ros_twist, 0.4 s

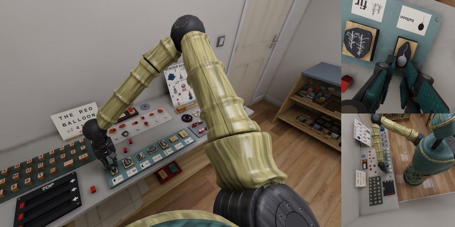R 601 -83 41, -1 0 -100, 11 99 0, 19. Base. Head -40 40. Camera 114 -55 684, 59 -49 -64, -64 -77 0

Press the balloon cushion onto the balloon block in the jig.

twist: {linear: {x: -0.001, y: 0.000, z: 0.009}, angular: {x: 0.00, y: 0.02, z: 0.00}}
gripper: {position: 0.017}
cmd_vel: {linear: {x: 0.000, y: 0.000}, angular: {z: 0.000}}
head: {pan: 0.00, tilt: 0.00}
